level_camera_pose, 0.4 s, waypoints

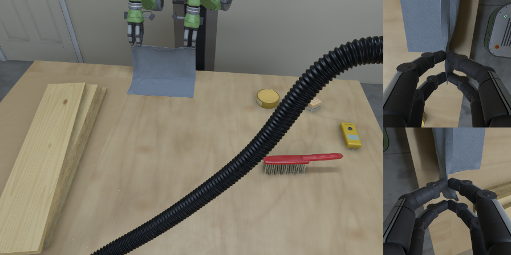R -265 750 1288, -6 95 -31, -13 -31 -94, 0, tips 19 -5 147, 18 8 148, -18 5 147, -18 -4 146. L -10 750 1259, -10 98 -18, 8 19 98, 0, tips 18 5 148, 18 -9 148, -18 -5 148, -18 7 147. Camera 1784, 0 72 69, 100 0 0
R434688572494595469487469406000t500500500i500500500m500500500r500500500 L498688565490598482508519598000t500500500i500500500m500500500r500500500

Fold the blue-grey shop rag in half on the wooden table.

Rt500527484i500461474m500465475r500533478 L497688565t500473484i500539474m500536475r500463476
